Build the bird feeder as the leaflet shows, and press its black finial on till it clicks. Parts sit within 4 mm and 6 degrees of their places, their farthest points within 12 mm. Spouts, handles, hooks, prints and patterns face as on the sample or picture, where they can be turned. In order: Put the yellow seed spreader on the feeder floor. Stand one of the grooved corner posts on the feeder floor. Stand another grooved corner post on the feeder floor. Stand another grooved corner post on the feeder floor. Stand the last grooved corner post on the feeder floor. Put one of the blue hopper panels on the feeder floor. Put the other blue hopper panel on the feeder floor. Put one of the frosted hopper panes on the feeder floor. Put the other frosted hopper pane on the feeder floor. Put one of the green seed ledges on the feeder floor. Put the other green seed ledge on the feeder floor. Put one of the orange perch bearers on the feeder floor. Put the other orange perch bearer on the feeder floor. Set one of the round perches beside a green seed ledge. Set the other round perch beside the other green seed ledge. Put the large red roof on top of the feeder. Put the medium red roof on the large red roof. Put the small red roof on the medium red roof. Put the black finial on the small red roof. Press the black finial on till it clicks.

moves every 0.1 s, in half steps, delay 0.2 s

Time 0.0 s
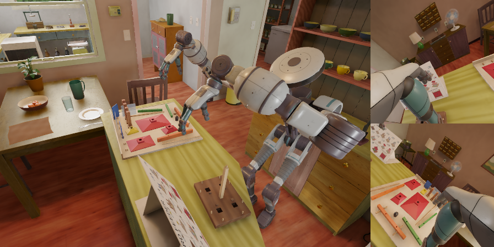C535 R481632588500600501423501436119t521486652i530630654m506630655e561655661 L514623433500600500577500564119t521514652i530370654m506370654e624599382

hold
R500498500 L500496500
R500490500e492502494 L500488500e499494502
R502480501e486498492 L502478501e499486502
R502470501e486488492 L502470501e500476503
R500462500500500500500e486480492 L502462501e502468504
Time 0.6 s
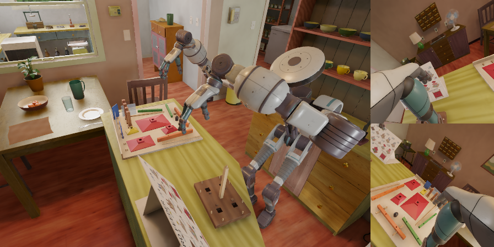C535 R481629588500600501423500436119t521486652i530630654m506630655e559654660 L514620433500600500577500564119t521514652i530370654m506370654e624597382

R501454498e484472491 L502454501e502460507
R501448498e481468488 L500446500499500502500e502458507
R500450500500500500500e486466492 L500448500e502458507
R499456502e492466494 L500456500e504458505
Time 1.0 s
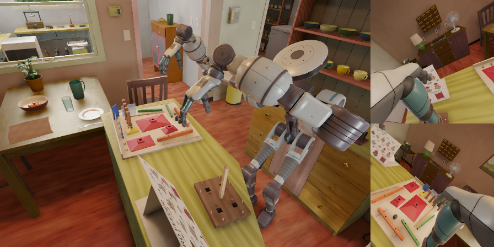C535 R481618588500600500423500436119t521486652i530630654m506630655e555649658 L514609433500600499577501564119t521514652i530370654m506370654e624589384

R500458500e494466495 L500458500e504458505
R500454500e494462495 L500454500e505456506
R500458500e497464498 L500458500e504458505
R500460500e497464498 L502458501e504458505
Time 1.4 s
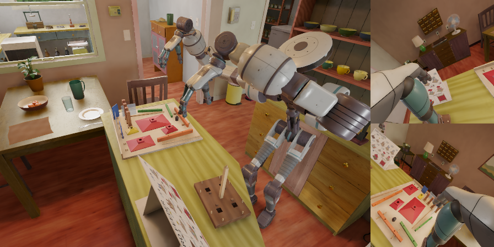C535 R481609588500600500423500436119t521486652i530630654m506630655e554641657 L514600433500600499577501564119t521514652i530370654m506370654e625580385

R500456500499500502500e497462498 L502454501e505454506
R500454500e497460498 L500452500e507454508
R502458501e497462498 L500456500e505456506
R502456501e498460499 L500456500e507454508
